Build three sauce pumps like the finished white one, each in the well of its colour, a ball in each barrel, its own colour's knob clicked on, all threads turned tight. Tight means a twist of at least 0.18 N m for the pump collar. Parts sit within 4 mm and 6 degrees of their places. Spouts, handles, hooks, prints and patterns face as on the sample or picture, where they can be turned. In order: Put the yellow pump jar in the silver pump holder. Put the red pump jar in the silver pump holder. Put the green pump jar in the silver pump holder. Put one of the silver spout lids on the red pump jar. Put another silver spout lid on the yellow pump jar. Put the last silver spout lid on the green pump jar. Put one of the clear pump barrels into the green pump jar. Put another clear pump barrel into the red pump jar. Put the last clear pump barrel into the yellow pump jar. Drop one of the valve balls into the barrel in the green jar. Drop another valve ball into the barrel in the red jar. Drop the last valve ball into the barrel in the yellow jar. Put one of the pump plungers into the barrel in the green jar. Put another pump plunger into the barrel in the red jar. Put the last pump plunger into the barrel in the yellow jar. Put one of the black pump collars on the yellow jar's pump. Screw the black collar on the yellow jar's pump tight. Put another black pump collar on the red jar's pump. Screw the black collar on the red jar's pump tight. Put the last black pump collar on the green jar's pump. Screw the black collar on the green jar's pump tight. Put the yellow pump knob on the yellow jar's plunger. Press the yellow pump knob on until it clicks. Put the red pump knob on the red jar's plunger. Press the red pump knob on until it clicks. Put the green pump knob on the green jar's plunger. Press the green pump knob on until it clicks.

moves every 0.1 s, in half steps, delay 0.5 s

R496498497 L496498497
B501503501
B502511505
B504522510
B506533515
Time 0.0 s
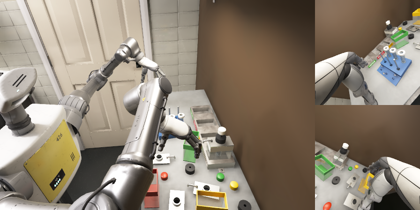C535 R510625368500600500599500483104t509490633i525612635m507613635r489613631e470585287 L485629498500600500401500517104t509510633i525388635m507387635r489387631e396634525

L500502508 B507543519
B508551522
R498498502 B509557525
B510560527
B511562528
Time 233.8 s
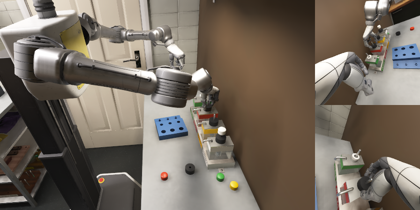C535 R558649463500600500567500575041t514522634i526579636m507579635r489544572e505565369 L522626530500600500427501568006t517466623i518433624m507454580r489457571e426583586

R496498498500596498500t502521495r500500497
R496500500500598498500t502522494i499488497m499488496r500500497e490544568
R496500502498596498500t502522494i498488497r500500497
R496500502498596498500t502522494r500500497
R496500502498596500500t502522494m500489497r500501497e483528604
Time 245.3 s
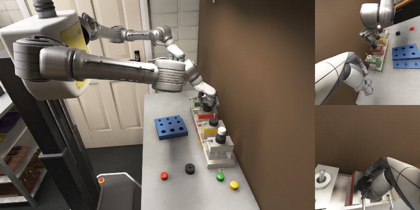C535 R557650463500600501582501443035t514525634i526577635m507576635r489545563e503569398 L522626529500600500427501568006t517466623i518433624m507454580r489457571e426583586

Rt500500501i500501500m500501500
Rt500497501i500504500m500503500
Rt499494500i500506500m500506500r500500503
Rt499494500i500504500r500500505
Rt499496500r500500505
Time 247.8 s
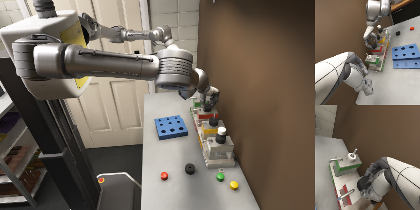C535 R557650463500600500582500557038t514524634i525580635m507577636r489544571e507556375 L522626530500600500427501568006t517466623i518433624m507454580r489457571e426583586

R496500500498576498500t504538485r500500497
R498500500498574500500t504539485r500501497
R498500500498556500500t504539484i497479494r500501497
R498500500498528498500t504539484r500501497e493508536
Rt504539484
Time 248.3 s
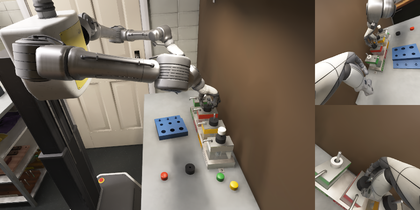C535 R557650462499600501600501498034t515527634i526578635m507575635r489544566e506562384 L522626529500600500427501568006t517466623i518433624m507454580r489457571e426583586

Rt504539484r500501498
Rt504539484
R498500498500510500500t504539484r499502499
R500500500500526500500t504539484
R500500500500538500500t504539484
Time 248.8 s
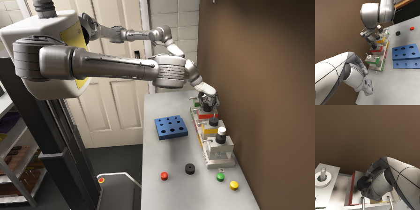C535 R557650463500600500592500461034t515527634i526577635m507575635r489545561e505565394 L522626530500600500427501568006t517466623i518433624m507454580r489457571e426583586

R498500500500542498500t503539484
R498500498498532498500t503539484
R498500498498516498500t503539484
Rt503539484
Rt503539484
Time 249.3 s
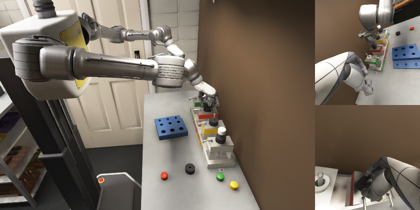C535 R557650463499600501585501447034t515527634i526577635m507575635r488547560e504567398 L522626529501600500427501568006t517466623i518433624m507454580r489457571e426583586

Rt503539484
R500500498500510500500t503539484
R500500498500526500500t503539484e489506540
R500500498500538500500t503539484
R500500498498542498500t503539484
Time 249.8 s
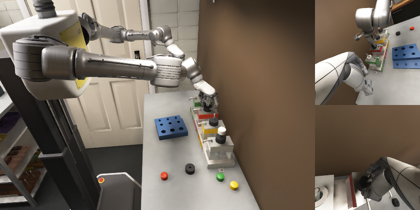C535 R557650463500600500577500436034t515526634i526577635m507575635r488547560e502569402 L522626529500600500427501568006t517466623i518433624m507454580r489457571e426583586

R500500498498534498500t503539484
Rt503539484m499481492
R500500496t503539484
Rt503539484
Rt503539484
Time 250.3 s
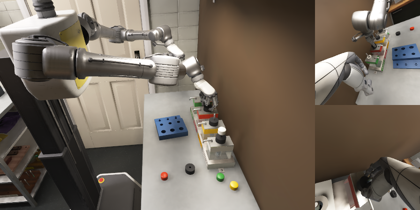C535 R557650463499600500560501420034t515526634i526577635m507575635r488547560e500570409 L522626530501600500427501568006t517466623i518433624m507454580r489457571e426583586

Rt502536487i498482495m500483493
Rt501517496i499492499m500492498
Rt500499500i499500500m499500500
Ri500501500m499500500
R500500498500500500500m500501500
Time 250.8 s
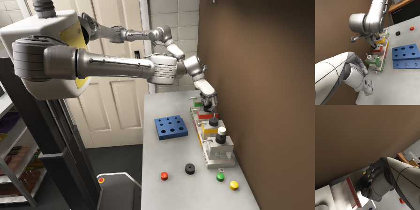C535 R557650463500600500555500416034t515526634i526577635m506575635r488547560e499571411 L522626529501600500427501568006t517466623i518433624m507454580r489457571e426583586

Rt500501500i500501500
Rt500500499i500502500m500502500
Rt499496500i500506500m500506500r500499502
Rt499492500i500508500m501510500r501498506
Rm501507500r501497507
Rt500497500i500502500m501502500r500498507
Ri500499500r500499505 Lt500501500i500498501m500499501
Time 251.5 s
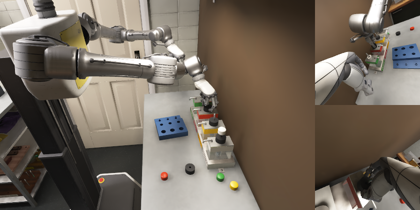C535 R558650463500600500555500416039t514523634i526579635m506577635r488547560e499571412 L522626530500600500427501568006t517466623i518433624m507454580r489457571e426583586

Rt500501500i500498500r500500504 Lt498508506i499488508m499499512
Rr500500502 Lt495524512i502473512m498489534
Lt493537510i503466509m497462549
Lt494534504i506473503m500440541
Li506483499m502453521
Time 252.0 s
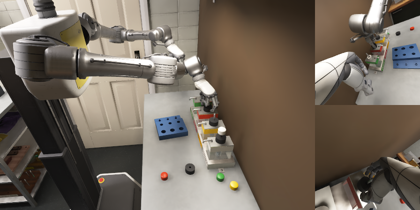C535 R558650463500600500555500416054t513516634i526586635m507585635r489544568e499571412 L522626529500600500427501568006t517466623i518433624m507454580r489457571e426583586

Lt499510498i505492498m503469503
hold
hold
R496470494500498500500 L499494470t501496501i500500499m500504500
R494446488500492500500 L498492440502498500500t501492501i500502499m500509500
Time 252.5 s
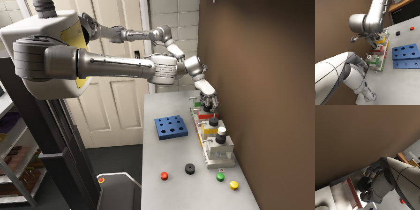C535 R558650463500600500555500416052t513516634i526585635m507585635r489544571e499571412 L522626529500600500427501568088t510504635i522393636m505406636r489457571e426583586

R491436468500480500500e530452433 L499496410500496500500t502489501i500505499m500512500
R484444443500468500500e535448405 L499506392500494500500t502489500i500506499m500511500
R478454427500462500500 L500512382500494500500t502491500i500507499m500511500
R474466421500460502500 L500514382500494500500t501491500i500508500m500511500
R474474419500460502500 L500516386500496500500t502491500i500510500m500511500
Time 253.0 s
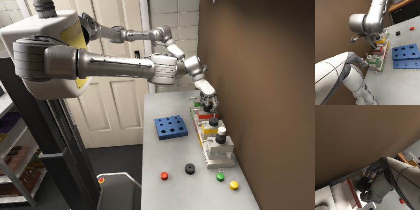C535 R558647463500600500556500417052t513516634i526585635m507585635r489544571e501568408 L522625526500600500427501568099t509508634i525394637m507391635r489457571e428585584

R474478419500460502500 L499516388500496500500t502491500i500510500m500505500
R474482419500460502500e493466388 L500518386500494500500t500501500i501500500m500501500
R475484417500462502500e485468389 L500518386500494498500t500496500i500502500m500504500r500500499
R475486415500462502500e479468393 L500520386500494498500t500501500m500502500r499500500
R473488415502462502500e471476393 L500520386t501497500i500504500r500500501
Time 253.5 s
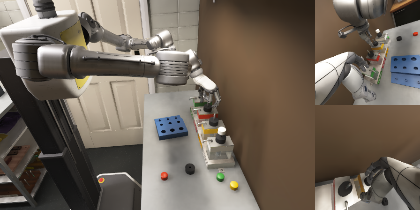C535 R553635448501600500578499437052t513516634i526585635m507585635r489544571e507557379 L523628499500600500423500564069t512492634i525405636m507409635r489457571e442599571

R473492417502462502500e463478393 L500520386500496500500t500498500i500501500m500501500r500500501
R475492417500460500500e457474397 L500518386500494500500t500491499i500504500m500504499r500500498
R475494417500460500500 L500520386500494498500t500500499i500501500m500500499r500500499
R475492417500462500500 L501520388500494498500t500501500i500502500m500498500r500500501
R475492417500462502500 L499520388r500500501
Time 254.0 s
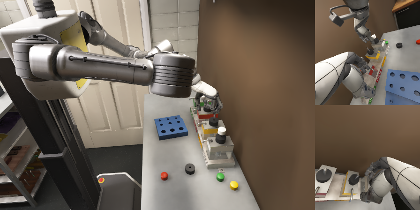C535 R548631427500600499595499468052t513516634i526585635m507585635r489544571e503549350 L523633470500600500420500560057t513486634i525411636m507415635r489457571e454612550

R474492419500462502500 L499522390498494500500
R474492419502460500500e430470422 L499526392498494498500
R474492419502460500500 L499532394500494498500e527502415
R474492419500462500500 L499538396500496498500e532488425
R476490421500462500500 L501544400498494498500e518488423
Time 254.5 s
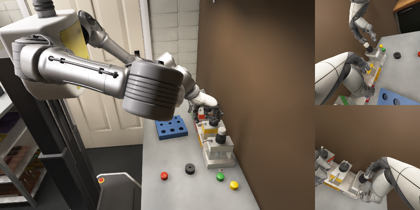C535 R541629406501600500600499502052t513516634i526585635m507585635r489544571e489543324 L524639441500600501417499556053t513484634i525414636m507415635r489457571e463619525

R476492421500462502500 L501558408498494500500
R474492421500462502500 L501568414498494500500
R474492421500462502500 L500580430498494498500
R476492423500462500500 L498588446498494498500e482508441
R478492431500466500500 L497584468e497498468
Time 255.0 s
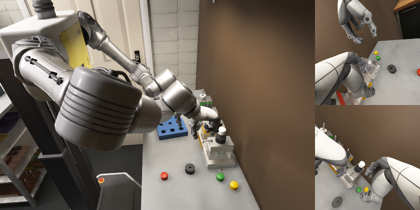C535 R535628384501600500593499537052t513516634i526585635m507585635r489544571e470534306 L524647412500600501415499553054t513484634i525415636m507414635r489457571e469619502

R482494443500472502500 L498570488e504494486
R489494468 L502542502498498500500e504498496
R496496490 Le500500498
R498498502498500500500
R498498502
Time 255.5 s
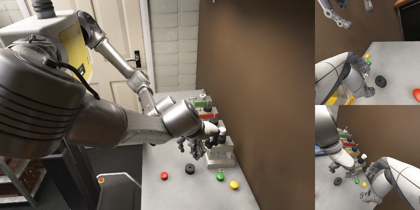C535 R529626364501600500575499566052t513516634i526585635m507585635r489544571e457522299 L525667392500600501412499548054t513484634i525415636m507414635r489457571e466621485

hold
hold
hold
R500498506
R500498510
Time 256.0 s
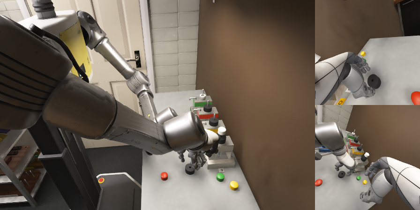C535 R528625357500600500569500573052t513516634i526585635m507585635r489544571e457517301 L525674392500600500412500547054t513484634i525415636m507414635r489457571e466620485

hold
hold
R498498502
hold
hold
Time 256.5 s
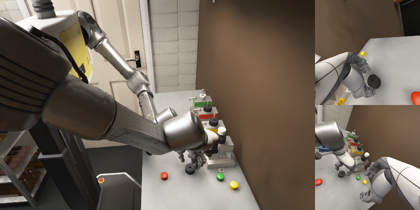C535 R528625358500600500569500573052t513516634i526585635m507585635r489544571e457517301 L525674392500600500412500547054t513484634i525415636m507414635r489457571e466620485

L498510504
L498524502t500499500i500501500m500501500
L498532502t501495500i500504500m500504500e502498494
L498530502i500505500m500505500e514488498
L500520504t501495500i500506500m500505500e514488500
Lt501496500i500506500m500505500e508492498
Lt501496500i500506500m500505500
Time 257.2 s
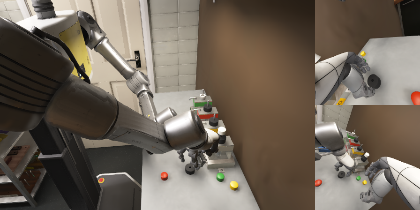C535 R528626358500600500569500573052t513516634i526585635m507585635r489544571e458517301 L525676392500600500412500547054t513484634i525415636m507414635r489457571e465621484

Lt501496500i500506500m500505500
Lt500501500i500500499m500505500
Lt500495499i500503499m500501499
Lt501488498i499505499m500503499r500499497
L498478502500496500500t501486497i499506499r500500497
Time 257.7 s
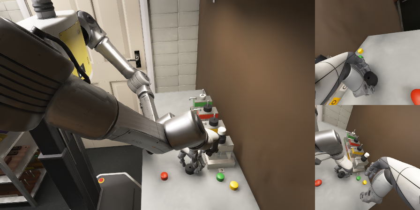C535 R528626358500600500569500573052t513516634i526585635m507585635r489544571e458517301 L525681392500600500412500547040t514478634i526422636m507421635r489457571e467619485

L498448502500492500500t501489498r500500497
L500416508500482500500t501490498i499507498m500505498r500500497
L502400514500474500500t501489498i499508498m500506498r500500497e516486498
L503392524500468500500t501487498i499509498r500500497e518484499
L507392532500468498500t501485497m500506498r500499497e518482497
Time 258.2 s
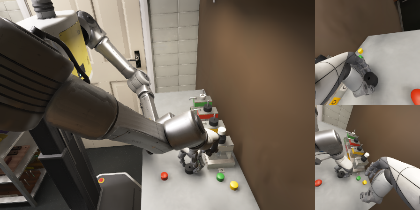C535 R528626358500600500569500573052t513516634i526585635m507585635r489544571e458517301 L525681392500600500412500547038t514477634i526424636m507423635r489456569e467619485

L513398546502468500500t501485497r500499497
L516406559502468500500t501485497r500499497
L520418573502468500500t501485497
L523428583502466500500t501485497r500499498
L525442593502466500500t501485497e515490528
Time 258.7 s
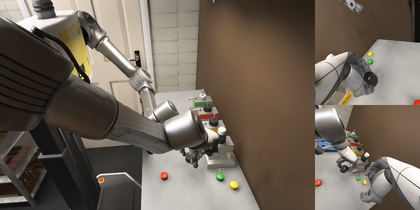C535 R528626358500600500569500573052t513516634i526585635m507585635r489544571e458517301 L526659395500600499404500529037t514477634i526424635m507424635r489456565e471617486

L527452597502466500500t501485497r500498499e529478549
L529464603502468500500t501485497e542460569
L531472605502468500500t501485497e548446582
L533480609502466502500t501485497e534456577
L533486609500466502500t501485497e512478560
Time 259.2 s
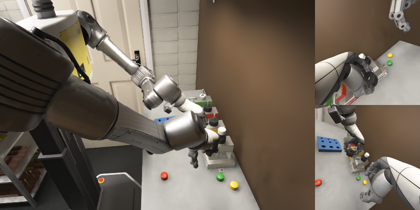C535 R528626358500600500569500573052t513516634i526585635m507585635r489544571e458517301 L531638412500600500400500500037t514477634i526424635m507424635r489455561e473615492

L531490607500468500500t501485497e498494550
R496498502 L529492607502468500500t501485497e493496546
L529492607502468500500t501485497e493494544
L531494607502468500500t501485497e493494542
L531498607502466500500t501485497e495494540
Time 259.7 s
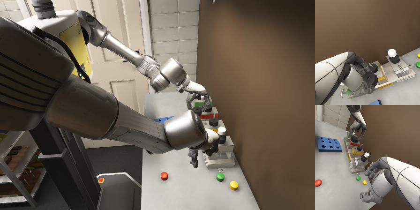C535 R528626358500600500569500573052t513516634i526585635m507585635r489544571e457517301 L540631438500600500404500471037t514477634i526424635m507424635r489453560e481607510

L531498609500466500500t501485497
L529498607500468500500t501485497
L529502605502468500500t501485497
L523508585502474498500t501485497
L514516558502482498500t501485497e495494518
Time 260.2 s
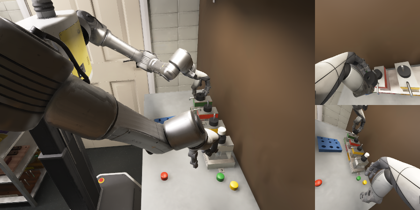C535 R528626358500600500569500573052t513516634i526585635m507585635r489544571e457518301 L548629465499600500416500446037t514477634i526424635m507424635r489453560e478606522

L507514532502490498500t501485497
L502506512t501485497
L498500502500500500500t501485497
Lt501485497
Lt501484497i499509498
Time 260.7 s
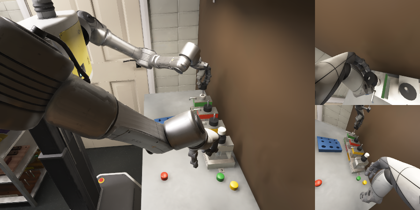C535 R528626358500600500569500573052t513516634i526585635m507585635r489544571e457518301 L555631490499600500433499425037t514477634i526424635m507424635r489453560e476605530

L498508504t502478494i498512497m499509497
L498522504498500498500t502477494i498513497m499510497
L498530504t502477494
L498530502t501477494
L498524502t501477494
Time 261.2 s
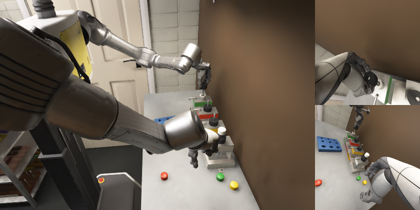C535 R528626358500600500569500573052t513516634i526585635m507585635r489544571e457518301 L556632492499600500435500424037t514477634i526424635m507424635r489453560e476605531

L498516502t501477494
L498510502t501477494
L496508502t501477494
Lt501477494
Lt501477494
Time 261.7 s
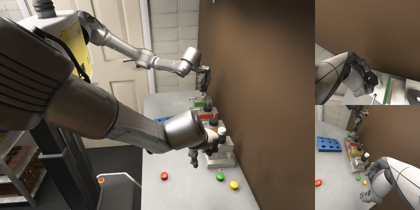C535 R528626358500600500569500573052t513516634i526585635m507585635r489544571e457518301 L556638492500600500436500424036t514476634i526424635m506424635r489453560e474607530

Lt501477494
L498500504t501477494
Lt501477494
L498506502t501477494
L498516502t501477494
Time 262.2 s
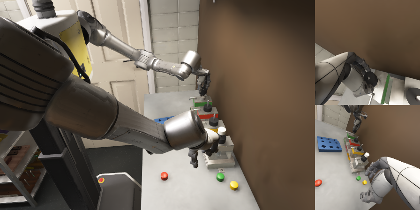C535 R528626358500600500569500573052t513516634i526585635m507585635r489544571e457518301 L556641492500600500435500424036t514476634i526424635m506424635r489453560e473608530

L498520502t501477494
L498518502t500477494
L498514500t500477494
L498512500t500477494
L498510500t500477494
L496510502t500477494
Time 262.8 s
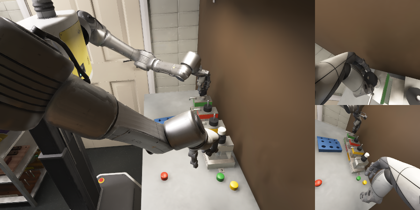C535 R528626358500600500569500573052t513516634i526585635m507585635r489544571e457518301 L556644492500600500435500424036t514476634i526424635m506424635r489453560e472609530

L496508502t500477494
Lt500477494
Lt500478495
Lt500478495
Lt500477494
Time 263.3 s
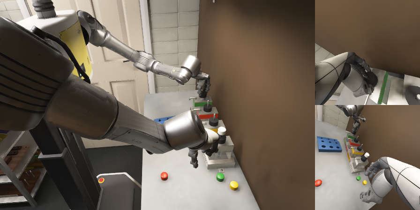C535 R528626358500600500569500573052t513516634i526585635m507585635r489544571e457518301 L557647492500600500435500424036t514476634i526424635m506424635r489453560e471610529

Lt500477494
Lt500477494
L496498500t500477494
Lt500477494
Lt500477494
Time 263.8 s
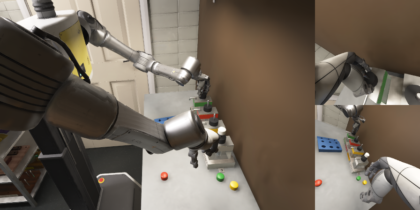C535 R528626358500600500569500573052t513516634i526585635m507585635r489544571e457518301 L556648492500600500435500424036t514477634i526425635m506425635r489453560e471610529

Lt499477494
Lt499477494
Lt499477494
L498502502t499477494
L498504502t499477494
Lt499477494
L498500502500510500500t499477494e504492512
L498500502500536500500t499477494e495486542
L496498502500562500500t499477494m501509497
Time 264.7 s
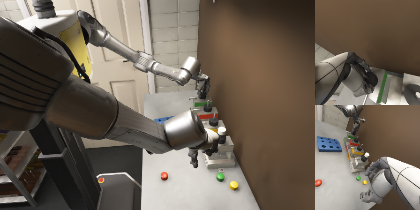C535 R528626358500600500569500573052t513516634i526585635m507585635r489544571e457518301 L556648492500600500435500424036t514477634i526425635m506425635r489453560e471611529

L496498504500574500500t499477494
L496500504500578500500t499477494
L498500504498578500500t499477494e482462571
L498498502498578500500t499477494
L498498502498578500500t499477494
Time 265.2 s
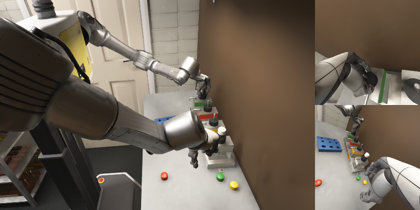C535 R528626358500600500569500573052t513516634i526585635m507585635r489544571e457518301 L556649492500600500420500440036t514476634i526425635m506424635r489453560e470609537

L498498502498578500500t499478494
L498498504498578500500t499477494
L498500504498578500500t499477494
L498500502498578500500t499478495i498514497
L498500502498578500500t499485497i499509498m500506498
